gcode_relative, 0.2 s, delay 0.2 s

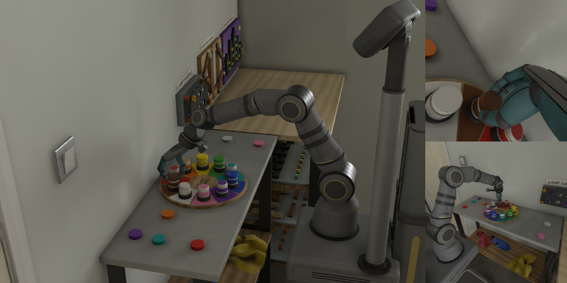R 575 -23 61, 0 0 -100, 94 34 0, 32, tips 13 18 104, 18 62 105, 3 63 105. Base. Camera -4 1459 952, 26 -86 -44, -96 -27 -4

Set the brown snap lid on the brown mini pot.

G91 G1 X0.0 Y0.0 Z0.0 A0.0 B0.0 C0.0 S38.4
M100 (thumb) -0.2 -3.3 0.2
M100 (index) -0.5 2.1 0.4
M100 (middle) -0.2 1.7 0.3
